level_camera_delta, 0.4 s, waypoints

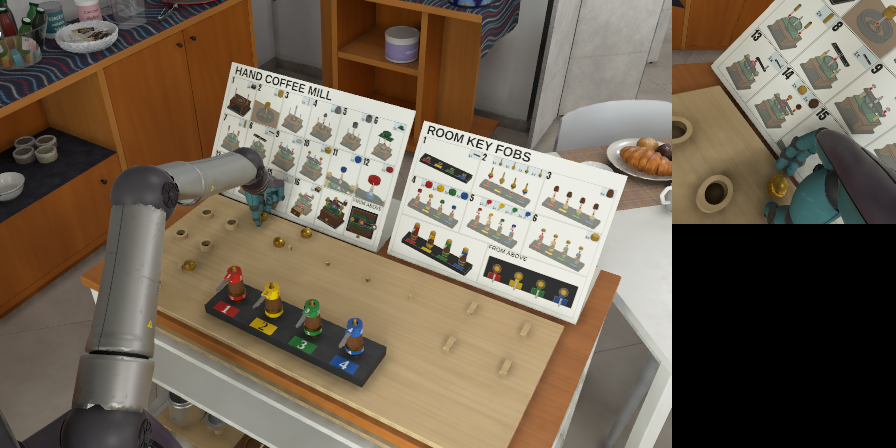R -189 936 1250, 0 100 0, 19 0 98, 39, tips 15 20 125, 23 74 125, 6 74 125, -10 40 66, -22 39 59. Base. Camera 1783, -1 61 79, 100 1 0

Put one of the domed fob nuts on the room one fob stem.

R499500500500500500491t501505500i500495500m500496500r500500500l500500500 B500500500
